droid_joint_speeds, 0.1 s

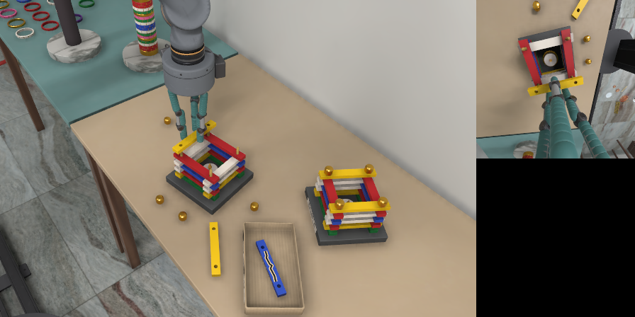R joints -19 29 58 90 -9 37 30, 619 -21 127, 0 0 -100, -75 -66 0, 27. Torso joints 863. Camera 256 -592 760, 45 51 -73, 78 -63 4

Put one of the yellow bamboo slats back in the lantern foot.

[0.01, -0.01, 0.09, -0.06, 0.01, -0.04, 0.01, 0.86, 0.000]
